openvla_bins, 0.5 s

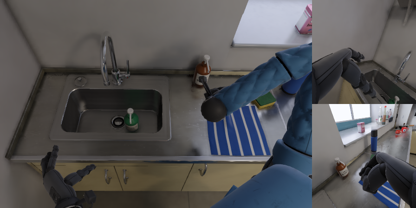R 212 -42 837, -24 -8 97, 94 -25 22, 0, tips 24 44 82, 24 50 125, 6 44 76, -13 40 67. L -244 164 653, 13 -39 91, 91 40 4, 96, tips 17 13 122, 29 -106 123, 6 -107 125, -18 -107 121. Camera 891, 3 -58 -82

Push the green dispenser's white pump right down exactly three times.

120 152 174 122 133 124 0 128 128 128 128 127 128 128 128 127 128 128 128 126 152 165 128 128 128 255 128 128 128 128 128 128 128 128 128 128 128 128
